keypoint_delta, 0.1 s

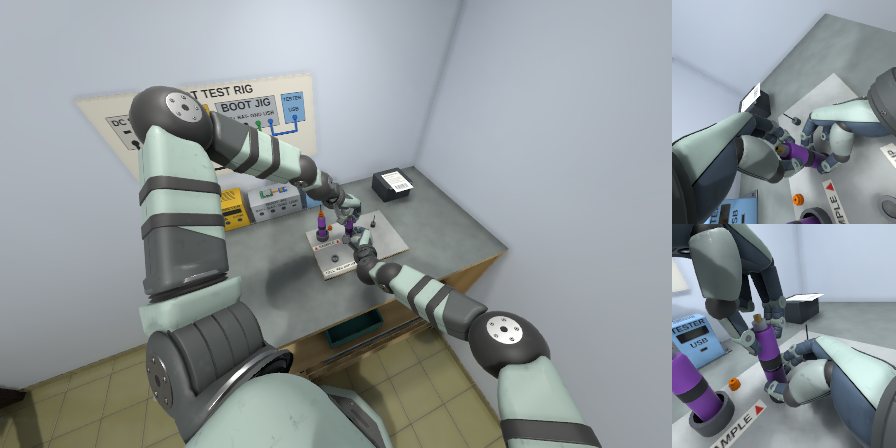R 44 569 475, -61 50 62, 71 0 70, 17, tips 14 25 104, 21 54 105, 6 55 104, -8 35 48. L 42 508 478, 0 100 -1, -77 -1 -64, 17, tips 13 -24 104, 20 -54 105, 4 -53 105, -9 -36 47. Base. Head 39 47. Camera 612, 0 74 68, 100 0 0

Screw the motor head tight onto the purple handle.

R500502501511500510490500489t502529488i497485495m499487494r500500500 L499501501508500521495500481t500488497i499506498m500505499r500500500 B500500500 E499500
